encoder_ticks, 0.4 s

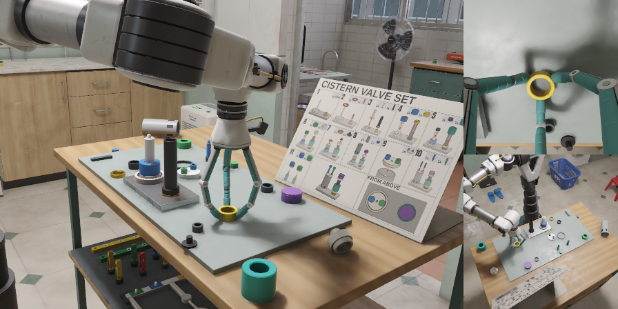R joints 65 82 -77 109 -98 78 -25, 406 -396 830, 0 0 -100, -61 -79 0, 37, tips 0 -24 199, 21 12 199, -22 13 199. Torso joints 344. Base. Camera -204 -1025 1240, 66 68 -31, 72 -69 3
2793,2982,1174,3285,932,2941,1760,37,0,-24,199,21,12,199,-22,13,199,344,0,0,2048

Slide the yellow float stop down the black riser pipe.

2807,2989,1187,3298,940,2968,1759,21,0,-13,195,4,3,193,-5,3,194,344,0,0,2048
